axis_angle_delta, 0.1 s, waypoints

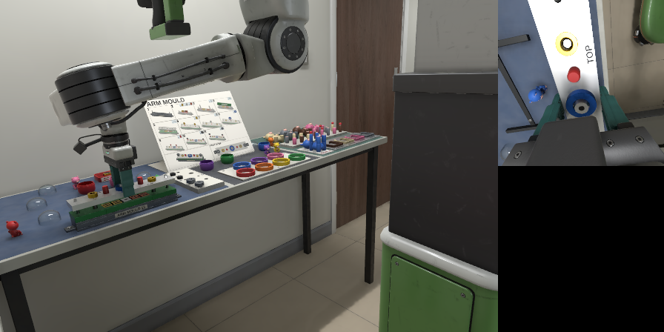R 663 283 869, 0 0 -100, -99 -11 0, 58. Base. Camera -297 473 1171, 82 -51 -27, -54 -84 -7

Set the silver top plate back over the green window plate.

position: 0.0 0.0 0.2; rotation: 0.21 0.38 -0.90 0.5; gripper: 4.8
base: 0.0 0.0 0.0
